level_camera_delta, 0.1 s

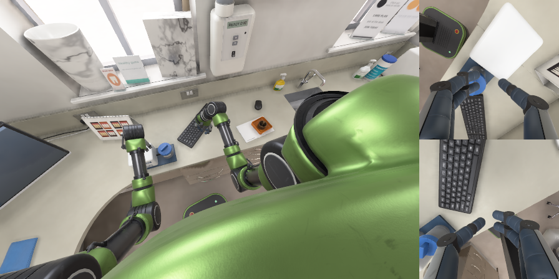R -36 757 460, 0 100 0, 98 0 -19, 13, tips 0 -15 145, 12 14 147, -12 15 147. L -379 743 349, 0 100 0, -78 0 63, 31, tips 0 25 145, 12 -24 146, -12 -24 147. Base. Head -27 62. Camera 949, 0 89 46, 100 0 0

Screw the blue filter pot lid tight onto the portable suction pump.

R500500500500500500501t500500500i500500500m500501500 L471489491500502501501t500500500i500500500m500500500 B500500500
